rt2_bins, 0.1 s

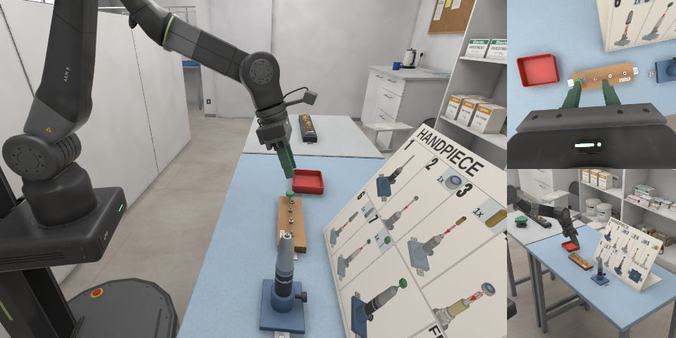R 651 -141 982, 32 -15 -94, -34 -94 3, 40. Camera 486 -666 1254, 13 88 -45, 99 -15 0

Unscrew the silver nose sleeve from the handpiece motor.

0 124 113 136 132 132 103 163
